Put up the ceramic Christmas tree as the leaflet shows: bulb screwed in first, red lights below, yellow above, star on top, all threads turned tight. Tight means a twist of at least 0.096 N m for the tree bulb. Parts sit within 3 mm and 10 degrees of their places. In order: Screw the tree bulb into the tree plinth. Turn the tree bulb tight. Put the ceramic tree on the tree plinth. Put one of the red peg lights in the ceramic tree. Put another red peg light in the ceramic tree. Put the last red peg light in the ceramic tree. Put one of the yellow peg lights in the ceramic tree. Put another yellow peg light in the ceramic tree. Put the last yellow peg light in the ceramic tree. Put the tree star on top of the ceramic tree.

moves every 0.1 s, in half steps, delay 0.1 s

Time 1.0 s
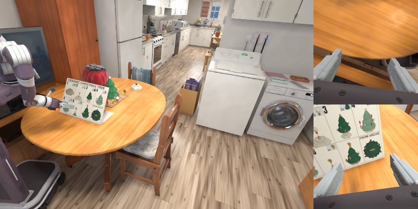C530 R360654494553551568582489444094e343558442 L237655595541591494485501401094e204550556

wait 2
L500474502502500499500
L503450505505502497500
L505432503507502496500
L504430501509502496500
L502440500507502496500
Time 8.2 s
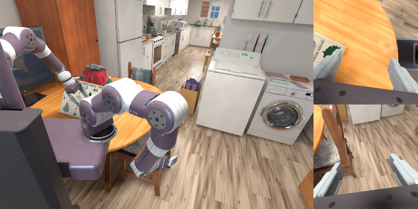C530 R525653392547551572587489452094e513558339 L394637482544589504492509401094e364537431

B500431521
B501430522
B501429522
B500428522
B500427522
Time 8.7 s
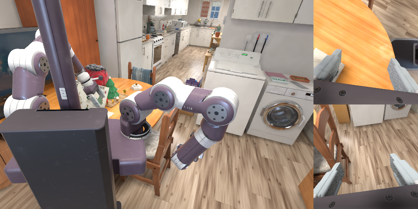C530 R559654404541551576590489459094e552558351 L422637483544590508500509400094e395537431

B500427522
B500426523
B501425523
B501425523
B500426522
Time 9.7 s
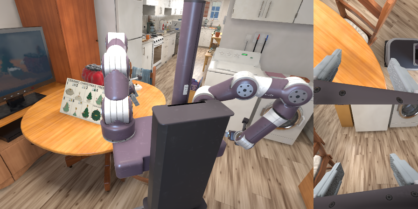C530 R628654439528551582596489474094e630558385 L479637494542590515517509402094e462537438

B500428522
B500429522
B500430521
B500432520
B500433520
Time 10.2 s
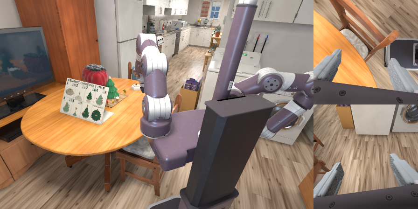C530 R659654460521551584598489482094e665558406 L506637503541590519525509404094e494537445

B501435520
B501436520
B500439519
B500441518
B500443517
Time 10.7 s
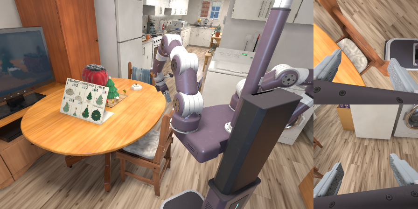C530 R686654481515551585599489489094e695558427 L530637512539590521532509406094e522537454

B500444517
B500447516
B500449516
B500452515
B500455514
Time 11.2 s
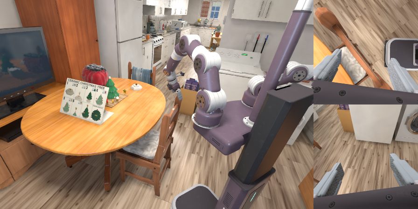C530 R707654500510551586599489495094e719558447 L549637522538590524537509408094e544537463

B500458513
B499460512
B499464511
B500467510
B500470509
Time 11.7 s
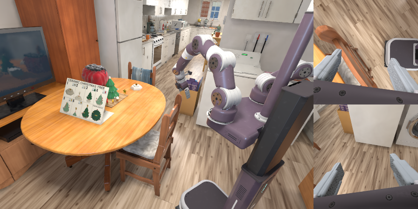C530 R722654515506551586599489500094e737558463 L564637530536590525542509410094e562537470

B500473508
B500476507
B500479506
B500482505
B500486504
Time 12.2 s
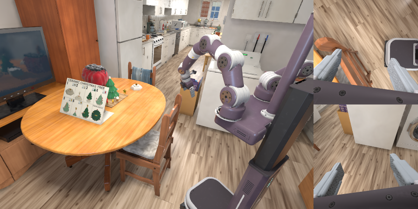C530 R731654525503551586599489503094e748558473 L572637535536590527544509411094e572537476

B500490504
B500493503
hold
B500498501
B500496504
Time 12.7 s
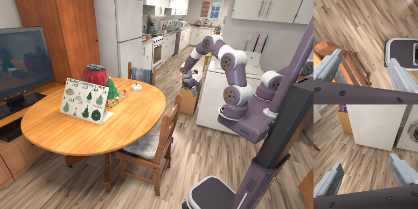C530 R734654529502551586599489504094e752558477 L575637537535590527545509411094e576537478

B500492509
B501487515
B502482520
B503478524
B503474529
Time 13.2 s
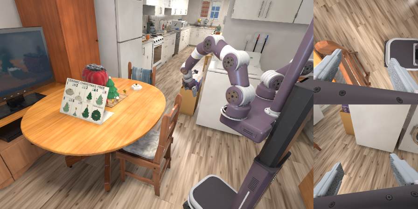C530 R734653536499551586599489508094e754558485 L575637537534589529549509413094e579537478

B503470533
B504465538
B505461543
B505458546
B506455550
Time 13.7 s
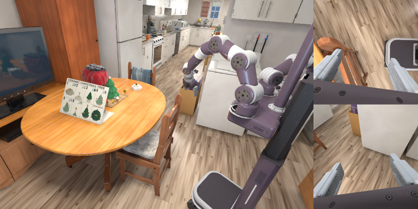C530 R734653557488551585597489521094e760558510 L576637538530589533560509420094e587537480

B507451555
B507448558
B507445561
B508442564
B509439567
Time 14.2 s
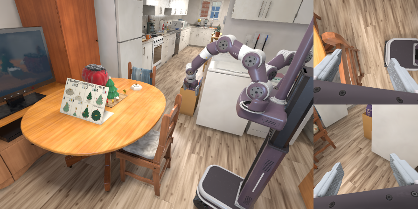C530 R727653591470551581591489540094e762558550 L577637540523589538575509434094e599537486

B509438570
B510436572
B510433574
B511431577
B511430578
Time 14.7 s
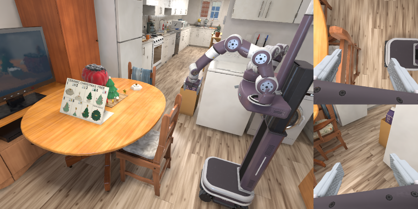C530 R709653631450551571577489562094e754558600 L577637543512589543589509456094e612537496

B511428580
B511428581
B512427582
B512427581
B512426582
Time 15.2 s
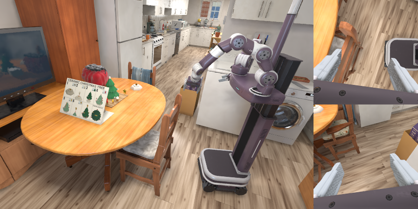C530 R677654669432551553556489582094e729558652 L576637546499590545598509483094e623537511

B512427581
B511428580
B511428580
B511429580
B511431578
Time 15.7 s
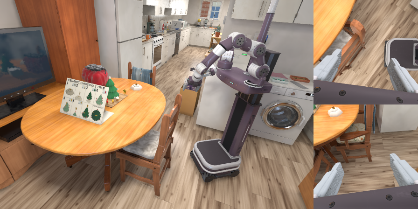C530 R634653696419551531529489595094e689558695 L574637549486589542599509513094e630537529

B511431576
B510434573
B509435572
B509438570
B509440566
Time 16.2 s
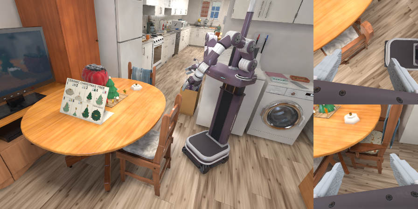C530 R589654709414551507502489599094e642558723 L572637551475590537591509540094e631537547

B508443563
B508446560
B507450557
B506453553
B506456549
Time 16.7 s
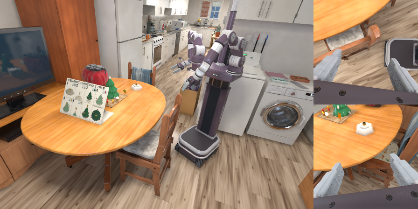C530 R550654709415551487479489597094e598558735 L569637552467590530580509560094e628537562

B505459545
B504462541
B504467537
B504472532
B503475527
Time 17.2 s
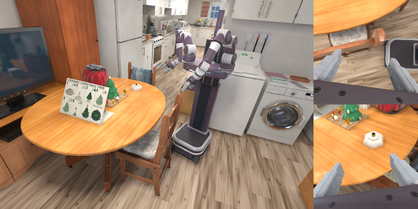C530 R523654704418551474463489592094e566558738 L568637552463590525569509572094e624537572

B502479522
B501484518
B501489513
B501493508
hold
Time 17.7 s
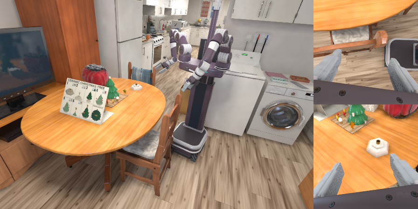C530 R510654700420551467456489589094e551558737 L567637552461590522563509577094e621537576

hold
hold
hold
hold
hold
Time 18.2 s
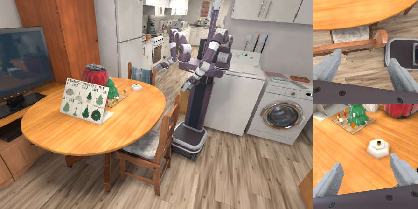C530 R510653700420551467456489589094e550558737 L567637552461589521562509578094e621537576

hold
hold
B500499500
B503494501
B509483502
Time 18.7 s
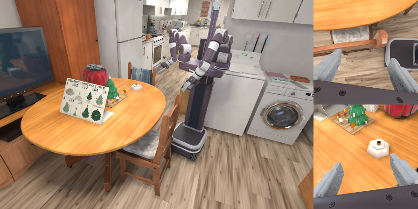C530 R510653700420551467456489589094e550558737 L567637552461589521563509578094e621537576

B515471502
B521460503
B525452504
B528446505
B530443505
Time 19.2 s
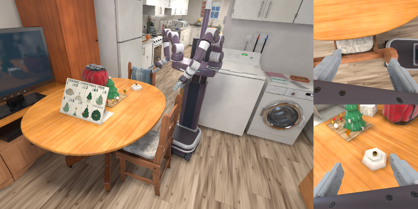C530 R488654700421551466455489588094e530558737 L547637552461589521562509578094e603537577

B529445505
B526450504
B523456504
B519465503
B513476502
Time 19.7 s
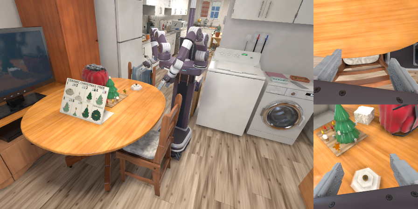C530 R456654699422551465453489588094e498558737 L518637553461590520560509579094e574537579

B506488501
hold
hold
hold
hold
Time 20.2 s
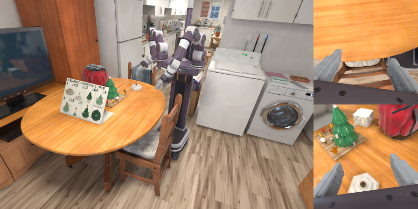C530 R452653699421551465453489588094e491558737 L514637553460589520560509579094e567537579

hold
hold
hold
hold
R504500499 L504502499
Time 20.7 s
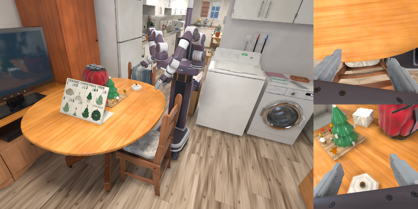C530 R452654699422551464453489588094e491558737 L514637553460590520560509579094e567537579

R502514500e500514500 L502514500e500514500
R500530500e500532500 L500530500e500532500
R500542498e498544500 L500544500e500544500
R502544500e498546500 L502546500e500544500
R502540500e500542500 L504542499e500542500
